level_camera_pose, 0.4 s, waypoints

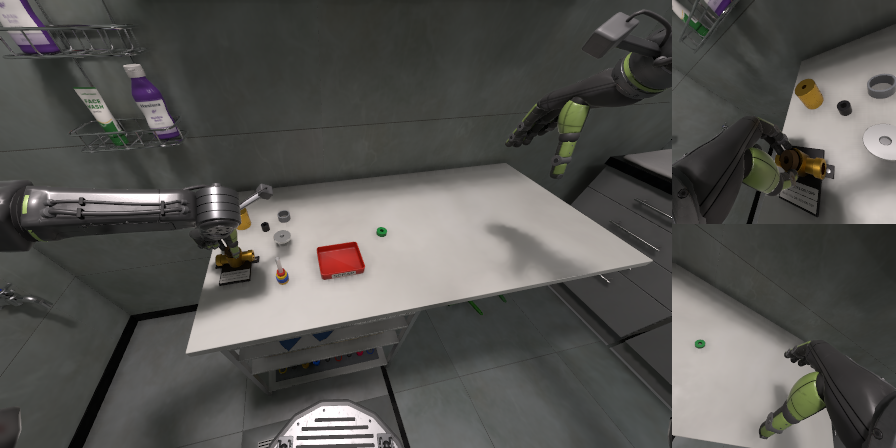R 354 188 377, 0 100 0, -2 0 100, 96, tips 15 -12 123, 21 106 124, 4 106 125, -13 107 122, -28 104 102. L -266 432 363, -1 100 0, 76 1 -65, 29, tips 15 -25 124, 24 -69 125, 6 -69 126, -10 -40 66, -22 -39 60. Camera 494, 0 69 72, 100 0 0
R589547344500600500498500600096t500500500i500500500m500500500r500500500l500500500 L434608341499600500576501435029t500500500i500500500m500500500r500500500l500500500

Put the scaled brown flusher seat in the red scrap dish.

L434608341499600500576501435011t501488498i499506498m500507498r500500498l501500498
